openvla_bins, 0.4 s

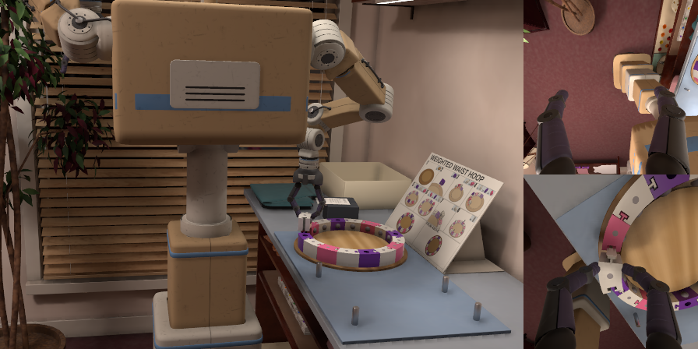R 137 122 1757, -3 97 23, 95 10 -30, 28, tips 0 -23 145, 0 22 145. L -459 -286 1538, -4 97 23, 98 -1 21, 126, tips 0 75 146, 0 -74 147. Base. Camera 1390, 4 -97 -23

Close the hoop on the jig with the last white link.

130 128 131 113 124 134 27 128 128 128 128 128 128 128 128 128 128 128 128 255 128 128 128 128 128 128 128 128 128
